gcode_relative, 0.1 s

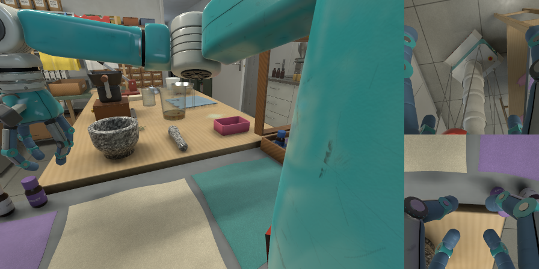R 526 -189 971, 0 2 -100, 98 22 0, 42, tips 0 -27 123, 28 0 123, 0 28 123, -27 0 123. L 323 327 1168, 0 1 -100, 100 -1 0, 126, tips 0 73 123, 73 0 123, 0 -73 123, -73 0 123. Base. Head -60 24. Camera 123 -80 1151, 46 -79 -41, -86 -51 0

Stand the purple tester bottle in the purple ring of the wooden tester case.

T1 G91 G1 X9.4 Y9.0 Z-2.3 A-0.1 B-0.2 C-0.9 S41.3
